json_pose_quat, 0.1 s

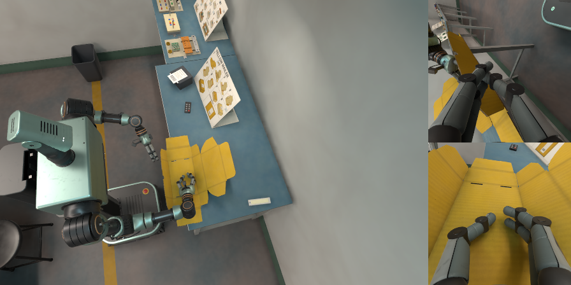R 460 -4 823, 12 87 -48, 98 -4 17, 13, tips 0 -15 145, 12 14 146, -12 15 147. L 301 161 819, 23 -79 -57, -15 55 -82, 0, tips 0 -22 139, 12 -19 156, -12 -22 157. Base. Camera 411 -396 2167, 18 38 -91, 96 -26 8
{"right": {"position": [0.460, -0.004, 0.823], "rotation": [0.295, -0.591, -0.627, -0.413], "gripper": 0.013, "thumb": [0.000, -0.015, 0.145], "index": [0.012, 0.014, 0.146], "middle": [-0.012, 0.015, 0.147]}, "left": {"position": [0.301, 0.161, 0.819], "rotation": [0.067, -0.120, 0.878, -0.458], "gripper": 0.000, "thumb": [0.000, -0.022, 0.139], "index": [0.012, -0.019, 0.156], "middle": [-0.012, -0.022, 0.157]}, "base": [0.000, 0.000, 0.000]}

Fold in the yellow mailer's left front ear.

{"right": {"position": [0.458, -0.004, 0.816], "rotation": [0.299, -0.595, -0.626, -0.405], "gripper": 0.011, "middle": [-0.012, 0.011, 0.146]}, "left": {"thumb": [0.000, -0.034, 0.129], "index": [0.012, -0.015, 0.155], "middle": [-0.012, -0.015, 0.155]}}
